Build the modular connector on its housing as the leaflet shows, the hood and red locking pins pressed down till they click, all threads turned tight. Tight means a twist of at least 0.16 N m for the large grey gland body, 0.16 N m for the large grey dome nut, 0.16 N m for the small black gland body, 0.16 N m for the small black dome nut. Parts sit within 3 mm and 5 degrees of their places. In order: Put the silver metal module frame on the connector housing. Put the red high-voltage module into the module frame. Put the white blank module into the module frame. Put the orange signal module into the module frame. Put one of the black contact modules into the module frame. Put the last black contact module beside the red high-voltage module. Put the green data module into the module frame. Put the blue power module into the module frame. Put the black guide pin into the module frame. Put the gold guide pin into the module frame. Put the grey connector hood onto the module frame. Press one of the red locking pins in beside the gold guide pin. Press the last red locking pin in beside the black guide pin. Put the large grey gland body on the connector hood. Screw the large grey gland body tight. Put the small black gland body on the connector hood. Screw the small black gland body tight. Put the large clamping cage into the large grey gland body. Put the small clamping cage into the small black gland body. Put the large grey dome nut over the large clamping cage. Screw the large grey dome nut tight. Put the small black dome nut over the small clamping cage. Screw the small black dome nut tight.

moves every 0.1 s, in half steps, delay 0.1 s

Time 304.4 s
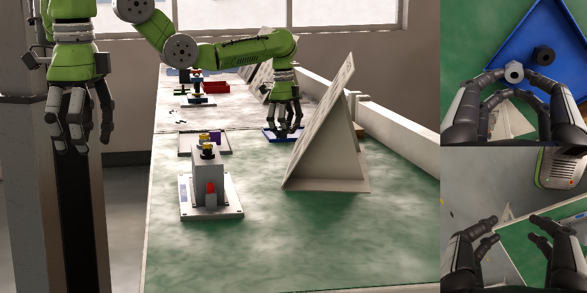C514 R445549469500600501527500596052t518466647i518534646m482534647r482467646e421505540 L547593671505600495571500571026t518521646i518479646m482495640r482506641e471531651

L507438486499476502500i500527489
L516420462498454503500
L522412440499440504500
L524416419499434504500
L519426404498432506500
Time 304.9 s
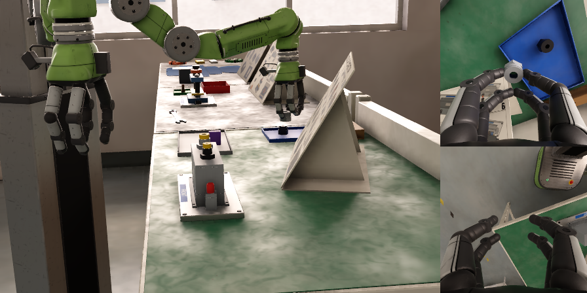C514 R445549469500600500527500596052t518466647i518534646m482534647r482467646e421505540 L552574661505600497540501591026t518521647i518479647m482495641r482506641e474522649

L512436397498432506500e523462477
L504444391499432504500
L495452387499432504500
L482462384498430503500
L471468383499430502500
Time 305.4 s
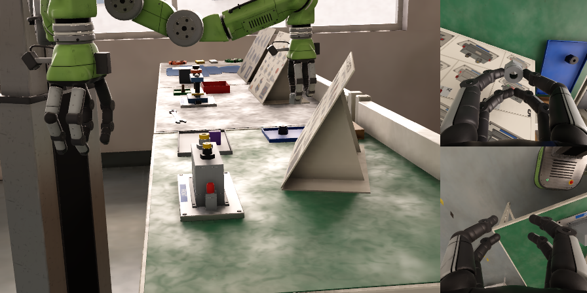C514 R445549469500600501527500596052t518466647i518534646m482534647r482467646e421505540 L554559632502600500478501598026t518521646i518479647m482495641r482506641e477512642

L460476385501430503500
L450482389499430504500e492482473
L442488393499432502500e489498473
L435494397499432502500e484502477
L424500402501432503500e480502479
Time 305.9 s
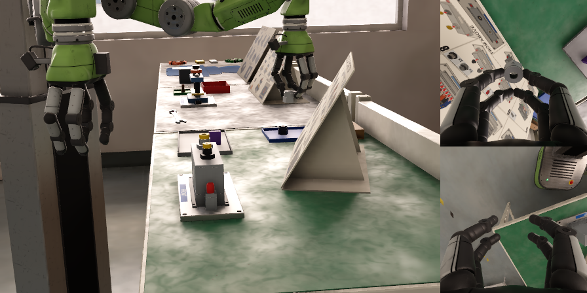C514 R445549469500600500527500596052t518466647i518534646m482534647r482467646e421505540 L542554602501600502424499564026t518521647i518479647m482495641r482506641e474508635

L416504411502432501500e476500481
L408506418502434501500e473502486
L402510424502436501500e473506489
L398512430502436501500e474508492
L394512440500438500500e472504495
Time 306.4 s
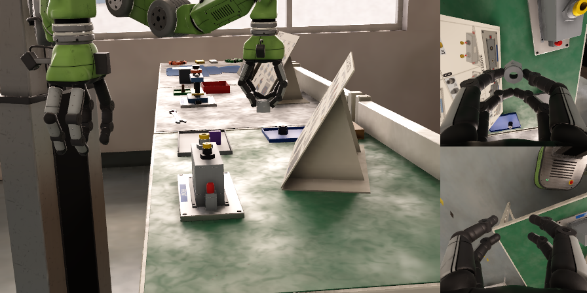C514 R445549469500600501527500596052t518466647i518534646m482534647r482467646e421506540 L519555578499600505400499508026t518520646i518479647m482495641r482506641e467509631

L390512444500440500500e473504496
L388510448502440501500e477500494
L401508457502448501500e482500490
L428506468502464501500e488500492
L455506481501478503500e493500493
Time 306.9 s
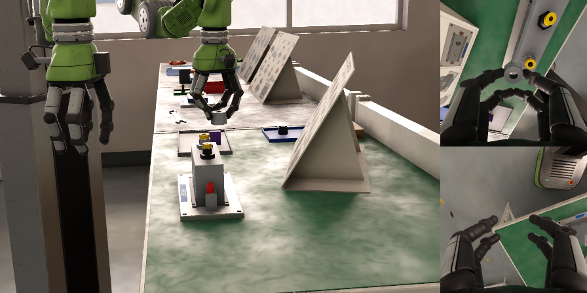C514 R445549469500600501527499596052t518466647i518534646m482534647r482467646e421505540 L492558564498600506409501458026t518520646i518479647m482495641r482506641e461509629

L475502490499488502500
L488502497499494502500
hold
hold
hold
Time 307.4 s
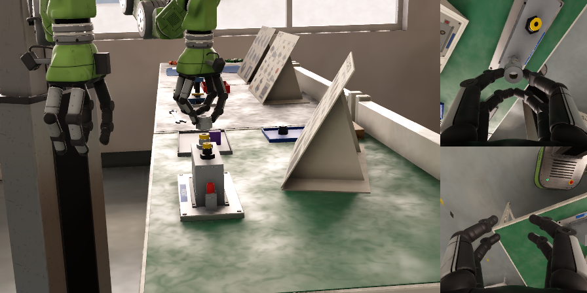C514 R445549469500600501527499596052t518466647i518534646m482534647r482467646e421505540 L487559561496600506413500450026t518520646i518479647m482495641r482506641e461509628

hold
hold
L499498504
hold
L499500504
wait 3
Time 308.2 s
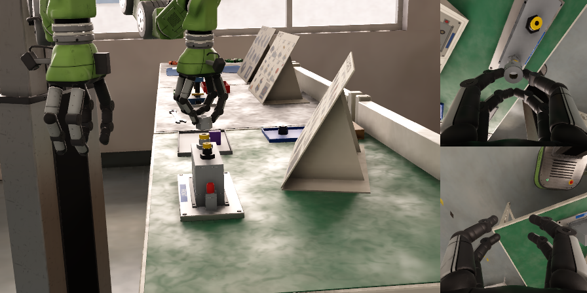C514 R445549469500600501527499596052t518466647i518534646m482534647r482467646e421505540 L487559562496600506413500450026t518520646i518479647m482495641r482506641e461509629

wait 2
L498500503
L498506503
L499510502501500498500
L499510502
L499510502
L499510502
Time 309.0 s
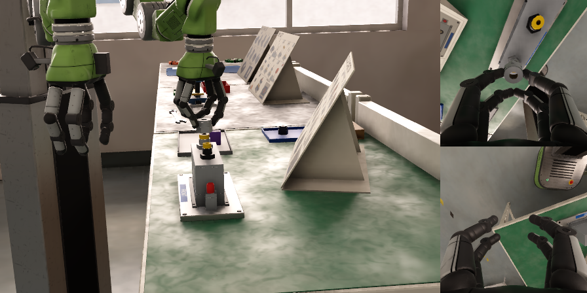C514 R445549469500600501527499596052t518466647i518534646m482534647r482467646e421505540 L487561562497600507413501450026t518520646i518479647m482495641r482506641e461510628

L498510503
L498510503
L499510502
L501510503
L499510504
